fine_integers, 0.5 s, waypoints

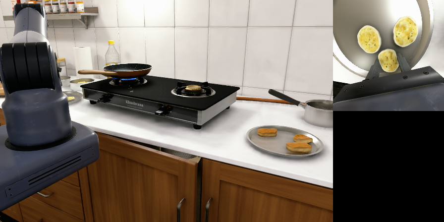R 423 573 879, 12 8 -99, 56 -83 0, 47. Base. Camera -238 -602 1242, 76 56 -33, 58 -81 -1
42292,57302,87921,-29596,-8997,-2104,4737,0,0,0

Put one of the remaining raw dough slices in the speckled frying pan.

43556,55734,93128,-29916,-8017,-2133,4710,0,9,-1
